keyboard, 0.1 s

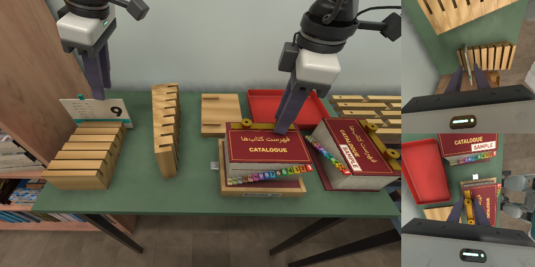R 175 296 284, 0 100 0, -28 0 -96, 32. L -230 270 365, -26 97 1, -1 1 -100, 34. Base. Head 0 50. Camera 421, 0 76 64, 100 0 0

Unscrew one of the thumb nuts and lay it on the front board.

R> e6
